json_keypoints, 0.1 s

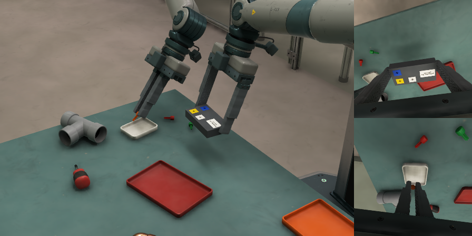R 723 -55 56, 58 9 -81, -15 99 0, 11. L 605 121 106, 34 1 -94, -4 100 0, 109. Camera 1130 1082 767, -35 -78 -52, -91 41 0
{"right": {"points": [653.2, -65.9, 152.8, 725.2, -69.9, 55.6, 720.5, -39.7, 55.8]}, "left": {"points": [564.0, 119.5, 218.9, 602.8, 185.4, 106.1, 607.4, 56.1, 106.3]}}

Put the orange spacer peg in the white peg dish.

{"right": {"points": [642.4, -69.0, 120.1, 725.9, -63.7, 33.5, 722.2, -43.6, 33.6]}, "left": {"points": [563.4, 119.7, 218.8, 602.5, 180.6, 106.0, 606.8, 61.3, 106.3]}}
